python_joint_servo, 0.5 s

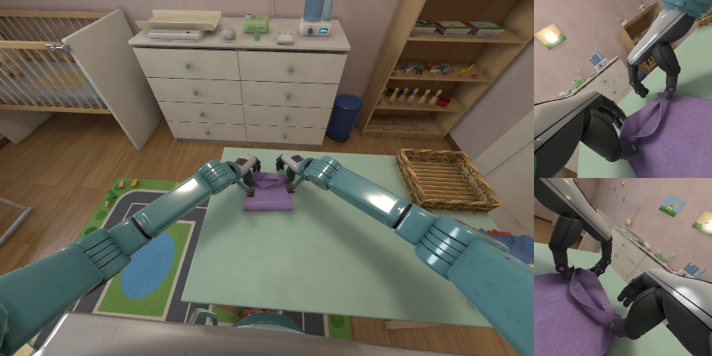R joints 52 17 -67 71 27 -33 37, 594 -9 813, 17 24 -96, 87 42 26, 36, tips 15 21 124, 21 72 125, 4 72 125. L joints 36 22 -48 87 12 -46 39, 572 90 814, 20 -17 -96, -95 22 -24, 36, tips 15 -21 124, 21 -73 125, 4 -72 125. Torso joints 326. Base. Camera 136 6 1374, 61 5 -79, 9 -100 0
right.servo_j([0.913, 0.297, -1.178, 1.240, 0.473, -0.568, 0.652])
right.gripper.move(0.036)
right.move_thumb(0.015, 0.021, 0.124)
right.move_index(0.021, 0.072, 0.125)
right.move_middle(0.004, 0.072, 0.125)
left.servo_j([0.624, 0.386, -0.830, 1.526, 0.217, -0.808, 0.685])
left.gripper.move(0.036)
left.move_thumb(0.015, -0.021, 0.124)
left.move_index(0.021, -0.073, 0.125)
left.move_middle(0.004, -0.072, 0.125)
torso.move(0.326)
base.move(0.000, 0.000, 0.000)

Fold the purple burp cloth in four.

right.servo_j([0.899, 0.288, -1.169, 1.234, 0.442, -0.536, 0.656])
right.move_middle(0.004, 0.073, 0.125)
left.servo_j([0.623, 0.357, -0.821, 1.487, 0.178, -0.768, 0.698])
